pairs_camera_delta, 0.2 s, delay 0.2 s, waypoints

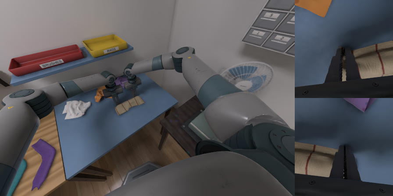R -112 -18 853, 0 65 76, 82 -43 37, 3. L -241 44 799, 0 65 76, 90 -34 29, 8. Base. Head -23 49. Camera 650, 0 -65 -76

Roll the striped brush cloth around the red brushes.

R: position x=-2 y=-14 z=-11 rotation rx=+0.5 ry=-0.6 rz=-0.5 grip=+2 | L: position x=-1 y=-14 z=-12 rotation rx=-0.1 ry=-2.2 rz=-2.6 grip=-7 | base forward=+0 left=+0 turn_left=+0.0
